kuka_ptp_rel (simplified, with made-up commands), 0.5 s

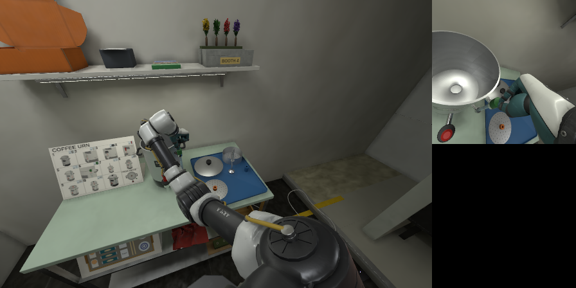R joints 52 6 71 -26 -99 45, 609 -366 305, 0 0 -100, 52 -86 0, 0, tips 15 40 125, 17 51 125, 6 44 73, -10 40 65, -21 39 59. Torso joints 388. Base. Head -46 35. Camera 62 -67 747, 56 -59 -58, -72 -69 1

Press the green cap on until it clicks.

PTP_REL {A1 -0.88, A2 -0.03, A3 -0.27, A4 0.09, A5 0.98, A6 0.59}
GRIP(0.3)
SET_thumb({thumb_x -0.1, thumb_y 0.2, thumb_z 0.4})
SET_index({index_x 0.2, index_y 1.0, index_z 0.7})
SET_middle({middle_x 0.0, middle_y 0.1, middle_z -2.5})
SET_ring({ring_x -0.9, ring_y 1.2, ring_z -1.9})
SET_little({little_x -0.5, little_y 1.1, little_z -2.3})
